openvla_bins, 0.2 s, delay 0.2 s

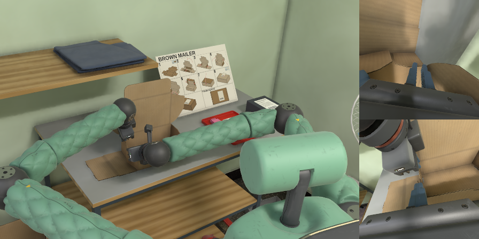R -174 115 1615, -48 -1 88, 86 -21 47, 0. L -225 68 1693, -13 49 86, -40 -82 40, 12. Base. Camera 972, 5 -88 -48

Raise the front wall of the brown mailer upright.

128 128 128 128 128 128 0 128 125 126 128 128 128 30 128 128 128
